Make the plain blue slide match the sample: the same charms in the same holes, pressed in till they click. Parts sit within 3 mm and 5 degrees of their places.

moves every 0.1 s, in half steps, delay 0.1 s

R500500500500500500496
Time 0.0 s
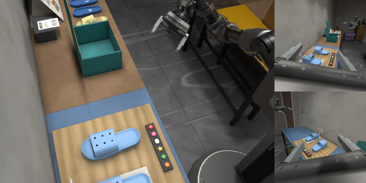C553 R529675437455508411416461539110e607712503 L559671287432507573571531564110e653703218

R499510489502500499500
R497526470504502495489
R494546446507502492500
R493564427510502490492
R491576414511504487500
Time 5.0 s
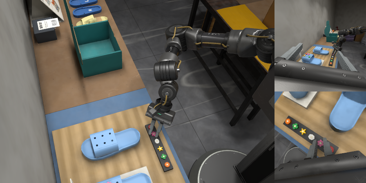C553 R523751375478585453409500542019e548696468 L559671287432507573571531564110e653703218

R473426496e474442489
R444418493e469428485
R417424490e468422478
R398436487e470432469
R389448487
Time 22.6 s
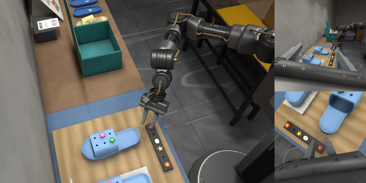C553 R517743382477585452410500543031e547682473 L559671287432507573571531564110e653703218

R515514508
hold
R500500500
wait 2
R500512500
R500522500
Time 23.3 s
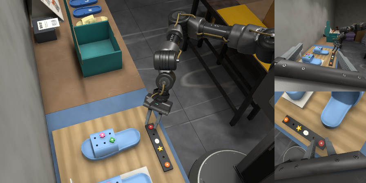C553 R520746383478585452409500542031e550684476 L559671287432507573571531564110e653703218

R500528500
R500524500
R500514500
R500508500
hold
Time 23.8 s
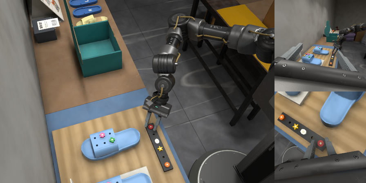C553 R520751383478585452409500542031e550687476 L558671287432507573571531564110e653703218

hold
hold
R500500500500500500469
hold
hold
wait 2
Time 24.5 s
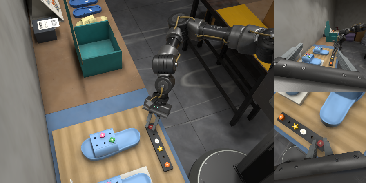C553 R520751383478585452409500542019e550687476 L559671287432507573571531564110e653703218

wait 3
R500486500
R498470501
R489446497
R476430493
R452422482
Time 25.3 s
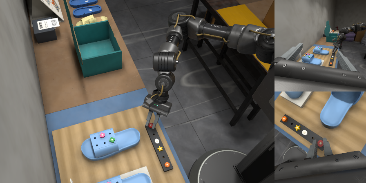C553 R519746383477585452409500542019e549684476 L559671287432507573571531564110e653703218

R428428475
R409436469
R402450466
R398464466
R393478464e466476428
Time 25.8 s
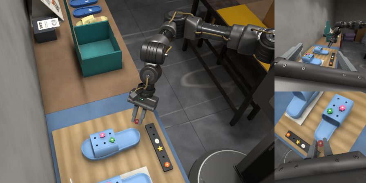C553 R502730377478585452409500542019e542676465 L558671287431507572571531564110e653703218

R391490465e467474420
R390498464
R395508465501500502500
R404516469
R427518478
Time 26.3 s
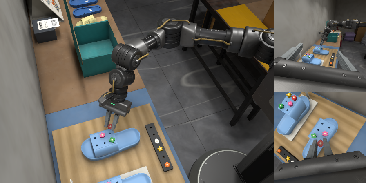C553 R475727368479585452409501542019e533670444 L558671287431507572571531564110e653703218

R451514485499500503500
R477512494
hold
R498502501
hold
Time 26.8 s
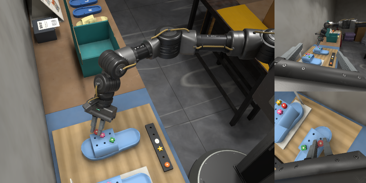C553 R464730365478585452409500541019e531669431 L559671287431507573571531564110e653703218

hold
R496502493
R492502486
R491504480
R491504480
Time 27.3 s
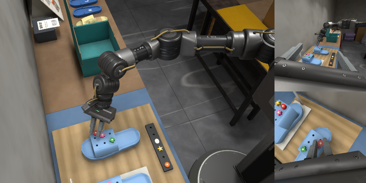C553 R463731363478585452409500542019e531669429 L559671287431507573571531564110e653703218

R495506487
R497508495
R500510500
R501512502
R500514500
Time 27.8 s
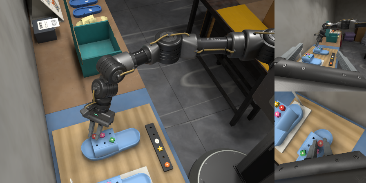C553 R462733361478585452409500542019e531669425 L559671287432507573571531564110e653703218

R500514500
R500510500
hold
hold
hold
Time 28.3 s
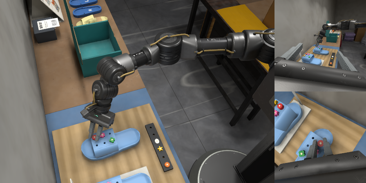C553 R462734361478584451409500542019e531670425 L559671287432507573571531564110e653703218

R501504502502500499510
R501504502502500499506
hold
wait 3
R500504500
hold
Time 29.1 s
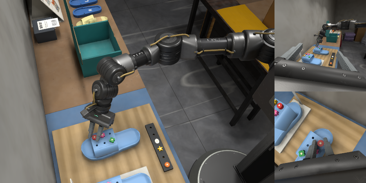C553 R462735361478585452409500542025e531670424 L559671287432507573571531564110e653703218

R500498500
R500488500
R500480500
R499480498
hold
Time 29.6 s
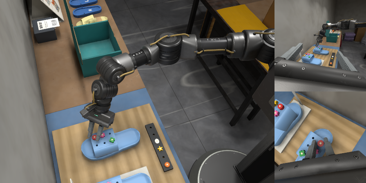C553 R462733361478585452409500542025e531669424 L558671287432507573571531564110e652703218

R498496496
R499500498
R499500498500500500475
hold
hold
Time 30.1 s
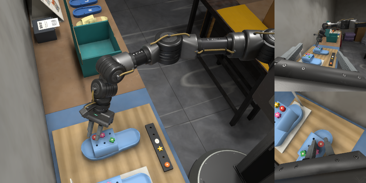C553 R462732361478585452409500542020e531668423 L558671287432507573571531564110e653703218

hold
hold
R500504500
R501510502
R503518501
R504522503
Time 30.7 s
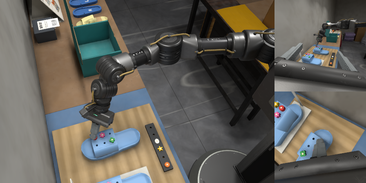C553 R462732361478585452409500542000e531669423 L559671287432507573571531564110e653703218

R502530504
R503538505
R503546505
R503548505
hold
